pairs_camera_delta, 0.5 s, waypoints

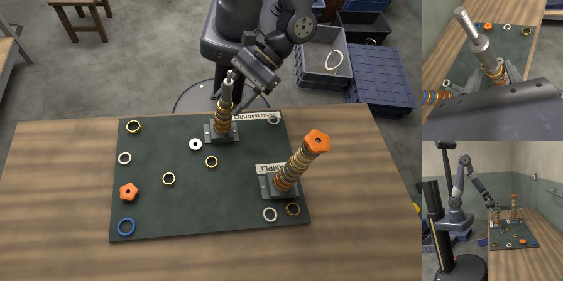R 42 -93 630, -64 70 32, -61 -71 35, 54. Base. Camera 674, 4 -47 -88

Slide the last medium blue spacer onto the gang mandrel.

position x=+70 y=+14 z=-36 | base forward=+0 left=+0 turn_left=+0.0
